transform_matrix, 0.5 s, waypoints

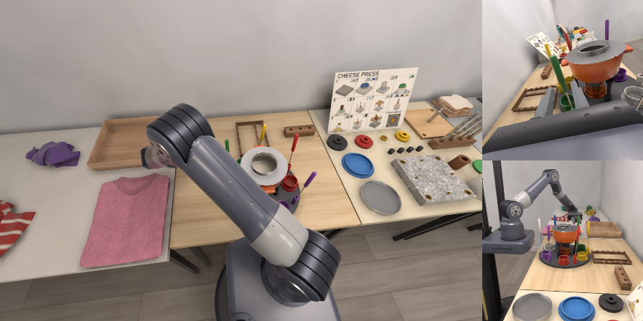R 468 178 193, 17 -96 -23, -98 -17 0, 34. Base. Head -7 54. Camera 13 146 764, 58 -7 -81, -12 -99 0
matrix: 0.038 -0.985 0.169 0.468 -0.223 -0.174 -0.959 0.178 0.974 -0.001 -0.226 0.193; gripper: 0.034
base: 0.000 0.000 0.000
head: -0.120 0.950

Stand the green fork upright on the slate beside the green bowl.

matrix: 0.065 -0.985 0.163 0.457 -0.347 -0.175 -0.921 0.237 0.936 0.004 -0.353 0.222; gripper: 0.070
